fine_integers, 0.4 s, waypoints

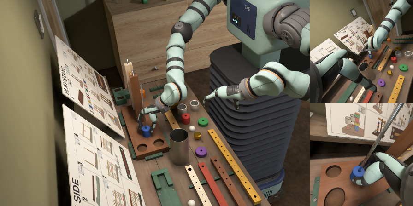R 549 125 62, 30 29 -91, 70 -71 0, 27, tips 13 16 104, 18 56 105, 3 55 105. L 327 314 261, 2 -31 -95, -88 45 -16, 81, tips 13 10 103, 18 -89 104, 3 -90 105. Base. Camera 691 941 882, -18 -75 -64, -95 30 -9
54867,12537,6193,-27051,-11117,-5923,2678,1297,1638,10420,1822,5622,10516,326,5531,10550,32686,31377,26142,15165,-25547,4174,8060,1274,1034,10331,1781,-8907,10425,342,-8957,10524,0,0,0

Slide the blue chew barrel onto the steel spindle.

54782,12555,6080,-27031,-11086,-5885,1258,1359,2733,10206,1781,4867,10319,306,5105,10365,32685,31296,26167,15165,-25555,4172,8060,1274,1033,10331,1781,-8907,10425,342,-8957,10524,46,-38,-6
